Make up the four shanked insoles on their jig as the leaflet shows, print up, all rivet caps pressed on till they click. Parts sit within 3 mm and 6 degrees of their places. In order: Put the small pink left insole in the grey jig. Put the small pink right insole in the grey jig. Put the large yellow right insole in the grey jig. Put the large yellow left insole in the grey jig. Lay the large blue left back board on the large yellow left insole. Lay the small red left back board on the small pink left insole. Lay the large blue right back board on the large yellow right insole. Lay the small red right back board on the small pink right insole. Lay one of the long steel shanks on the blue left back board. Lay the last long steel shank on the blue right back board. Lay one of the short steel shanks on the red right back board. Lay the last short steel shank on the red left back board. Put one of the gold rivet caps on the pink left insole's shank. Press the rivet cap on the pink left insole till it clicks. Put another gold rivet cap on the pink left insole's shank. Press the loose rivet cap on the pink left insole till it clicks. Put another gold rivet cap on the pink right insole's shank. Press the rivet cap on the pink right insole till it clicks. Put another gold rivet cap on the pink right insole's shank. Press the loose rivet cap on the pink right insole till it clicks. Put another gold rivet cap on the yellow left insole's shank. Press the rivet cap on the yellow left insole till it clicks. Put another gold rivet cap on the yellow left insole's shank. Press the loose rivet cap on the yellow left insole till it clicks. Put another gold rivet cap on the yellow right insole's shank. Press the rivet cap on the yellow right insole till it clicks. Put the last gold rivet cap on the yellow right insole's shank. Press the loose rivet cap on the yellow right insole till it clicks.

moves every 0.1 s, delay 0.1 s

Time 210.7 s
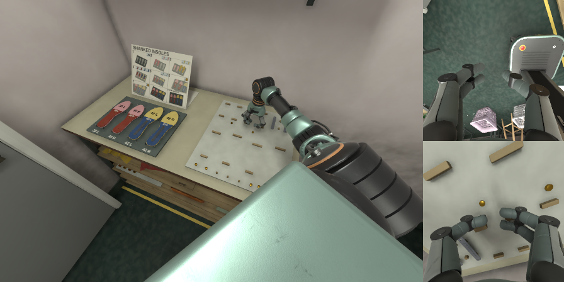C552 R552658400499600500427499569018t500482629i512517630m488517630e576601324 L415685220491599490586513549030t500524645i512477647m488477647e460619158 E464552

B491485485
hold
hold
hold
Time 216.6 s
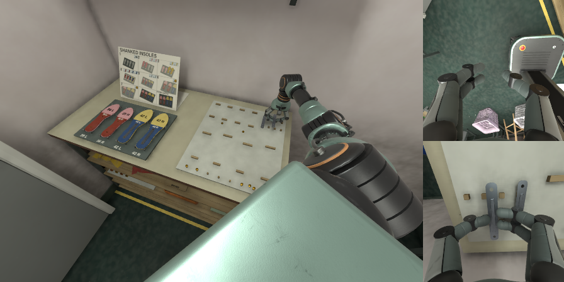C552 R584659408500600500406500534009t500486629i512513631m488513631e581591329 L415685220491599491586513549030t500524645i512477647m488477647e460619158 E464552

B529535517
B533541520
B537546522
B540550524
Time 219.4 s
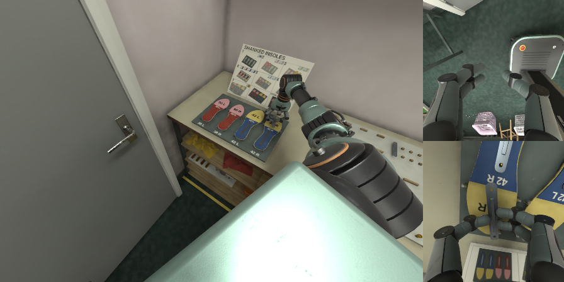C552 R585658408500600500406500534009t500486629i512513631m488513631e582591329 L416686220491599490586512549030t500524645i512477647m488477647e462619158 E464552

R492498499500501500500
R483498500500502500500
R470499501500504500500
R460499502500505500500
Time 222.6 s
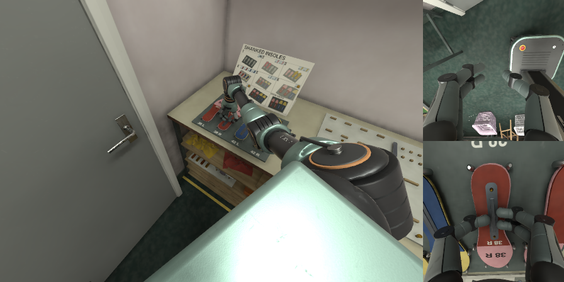C552 R522663413500600500419500559009t500486629i512513631m488513631e542598336 L417686220491599490586512549030t500524645i512477647m488477647e462619158 E464552

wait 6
Ri500498499m500498499
Rt500501499i500499499m500499499
Rt500499500i500501500m500501500
Rt500498500i500502500m500502500
Rt500496500i500504500m500504500
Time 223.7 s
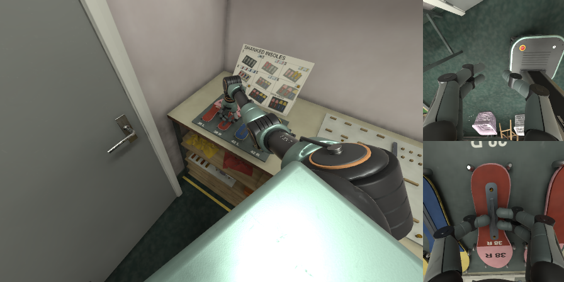C552 R522663413500600500419500559011t500485629i512513631m488513631e542598336 L417686220491599490586512549030t500524645i512477647m488477647e462619158 E464552

Rt500496500i500505500m500505500
hold
hold
hold
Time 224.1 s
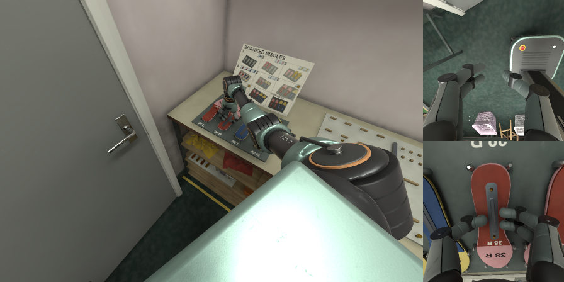C552 R522663413500600500419500559019t500482629i512518631m488518631e542598336 L417686220491599490586512549030t500524645i512477647m488477647e462619158 E464552

hold
R500498499
R500497499
R500495499
R501492499
R501488498
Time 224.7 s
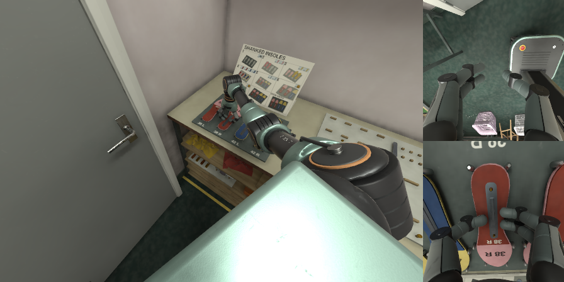C552 R522662413500600500419500559019t500482629i512518631m488518631e542598336 L417686220491599490586512549030t500524645i512477647m488477647e462619158 E464552

R500487499
R500489499
R500493499
hold
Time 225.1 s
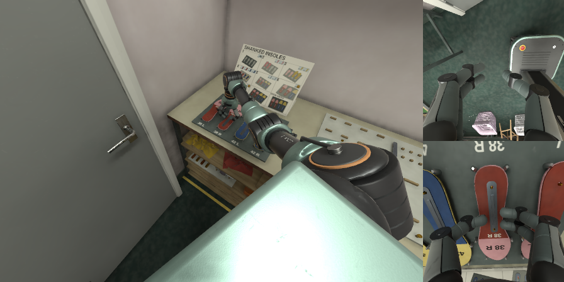C552 R522658413500600501419499559019t500482629i512518631m488518631e543598336 L417686220491599490586512549030t500524645i512477647m488477647e462619158 E464552

hold
hold
B498497499
B493492496
B486484492
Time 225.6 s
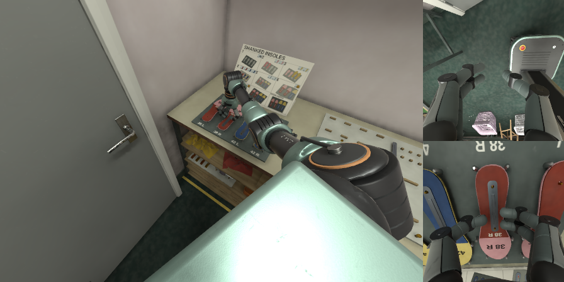C552 R522657413500600500419500559019t500482629i512518631m488518631e544598336 L417686220492599490586512549030t500524645i512477647m488477647e464619158 E464552

R504499498500500500500 B480477488
B474469485
B469464483
R501499500 B464458479
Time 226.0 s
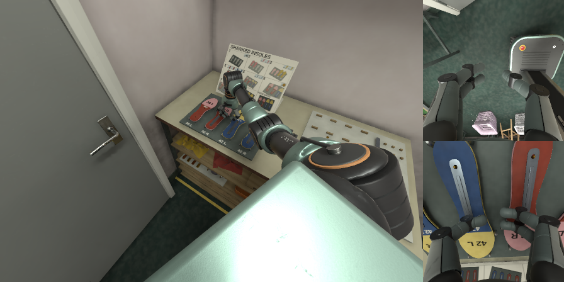C552 R522658413501600500419500559019t500482629i512518631m488518631e544599336 L417686220492599491586512549030t500524645i512477647m488477647e463619158 E464552

B460454477
B458452476
B455449475
B453446473
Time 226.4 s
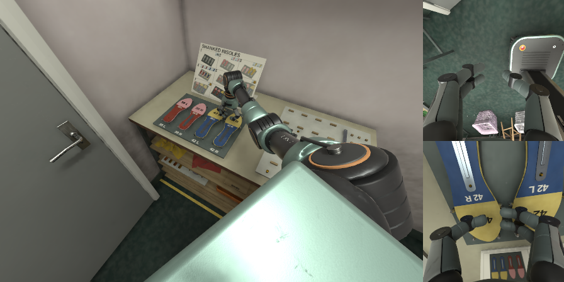C552 R522657413500600500419500559019t500482629i512518631m488518631e543598336 L417686220492599490586512549030t500524645i512477647m488477647e463619158 E464552

B453446472
B453447473
B454449474
B456451475
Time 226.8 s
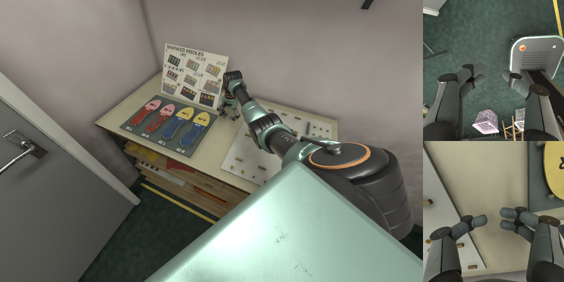C552 R522658413500600500419500559019t500482629i512518631m488518631e542598336 L416685220491599490586512549030t500524645i512477647m488477647e462619158 E464552

B460454477
B463457479
B469464482
B474469484
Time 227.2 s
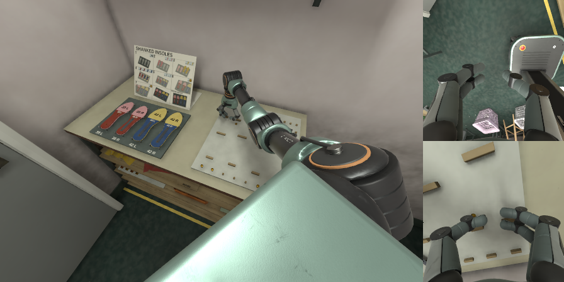C552 R521658413500600500419500559019t500482629i512518631m488518631e542598336 L416685220491599490586512549030t500524645i512477647m488477647e461619158 E464552

B480476488
B485483491
B491491495
hold
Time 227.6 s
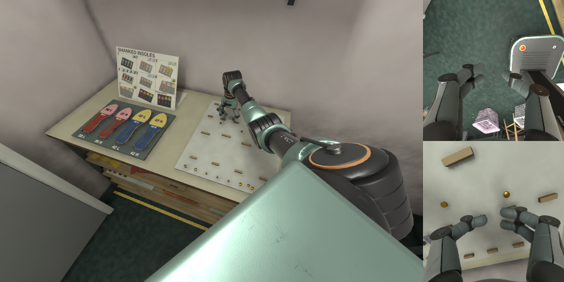C552 R521658413500600500419500559019t500482629i512518631m488518631e541598336 L416685220491599490586512549030t500524645i512477647m488477647e461619158 E464552

hold
hold
hold
hold
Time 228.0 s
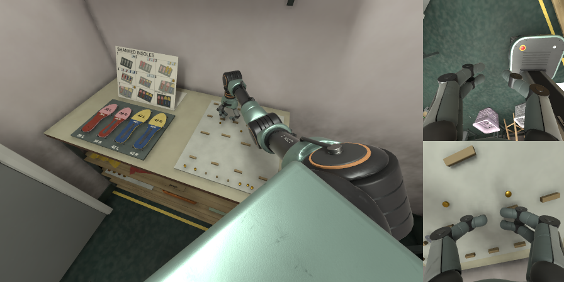C552 R522658413500600500419500559019t500482629i512518631m488518631e543598336 L417686220492599490586512549030t500524645i512477647m488477647e463619158 E464552

hold
hold
hold
hold
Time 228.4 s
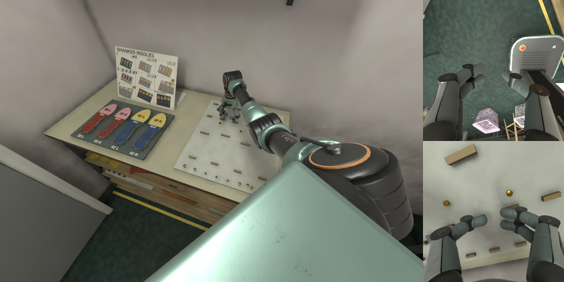C552 R522658413500600500419500559019t500482629i512518631m488518631e543598336 L416686220491599490586512549030t500524645i512477647m488477647e462619158 E464552

R508499499500499500500t500502500i500499500m500499500
R518498499500497500500t500504499i500498499m500498499
R532498499500495500500t500502500i500497500m500497500
R543498500500493500500t500501500i500499500m500499500
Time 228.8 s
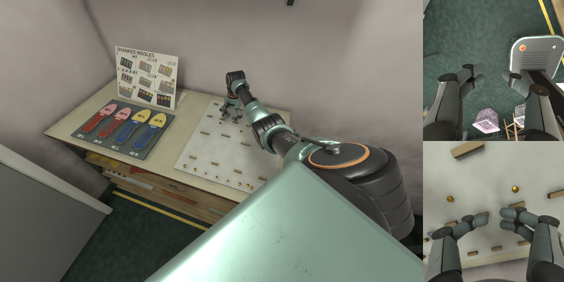C552 R529657413500600500417500555015t500484629i512516630m488516630e548599335 L417686220492599490586512549030t500524645i512477647m488477647e463619158 E464552

R551498499500492500500t500502499i500498499m500498499
R553498500500491500500t500499500i500500501m500499500
R555498500500491500500t500500499i500498500m500498500
R553498500500491500500t500499501i500500501m500500501
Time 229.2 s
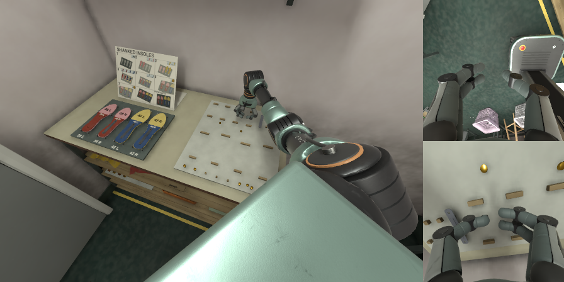C552 R551657413500600500410500544014t500484629i512515631m488515630e562597334 L416686220491599490586512549030t500524645i512477647m488477647e462619158 E464552

R548499499500492500500
R542500499500493500500
R528501499500496500500
R516501499500498500500
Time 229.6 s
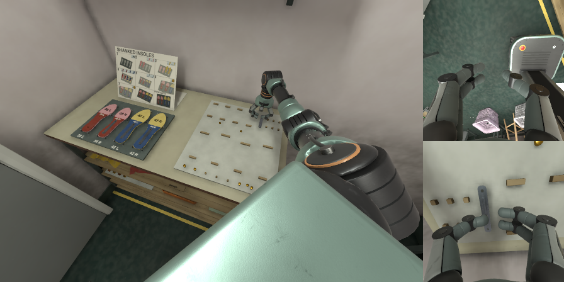C552 R568658413500600500407500536014t500484629i512515631m488515631e569593334 L416686220491599490586512549030t500524645i512477647m488477647e462619158 E464552

R506500499
hold
hold
hold
hold
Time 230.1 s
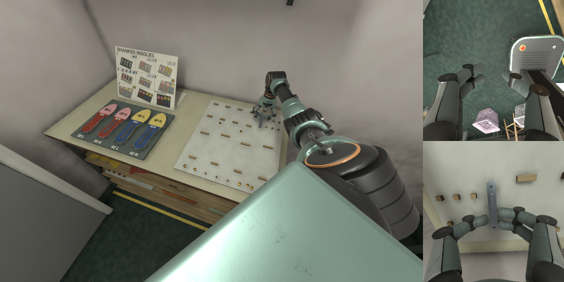C552 R570658414500600500406500535014t500484629i512515631m488515631e570592334 L416686220491599490586512549030t500524645i512477647m488477647e462619158 E464552

hold
R500503498501499500500
R499507498
R499511498
R499512499
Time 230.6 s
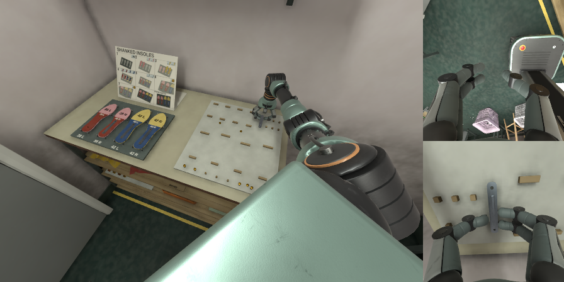C552 R569661413500600500406500534014t500484629i512515631m488515631e569593334 L416686220491599490586512549030t500524645i512477647m488477647e462619158 E464552

R500510498
R500506499
R500502498500499499500
R500500499
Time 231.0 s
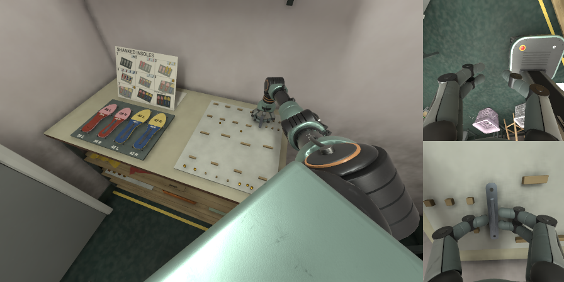C552 R570665413500600500406500534014t500484629i512515631m488515631e568594334 L416686220491599490586512549030t500524645i512477647m488477647e462619158 E464552

R500499499
hold
hold
Rt500505500i500494500m500495500
hold
